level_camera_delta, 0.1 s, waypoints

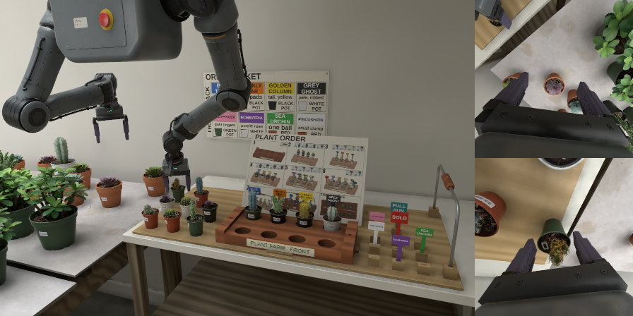R -251 503 1370, -2 96 27, -100 0 -7, 72. L -488 295 1379, 0 100 0, -92 0 -40, 94. Base. Camera 567, -1 27 96, 100 3 0

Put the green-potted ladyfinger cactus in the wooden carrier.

R500499500500500500480 L499500500500500500500 B500500500
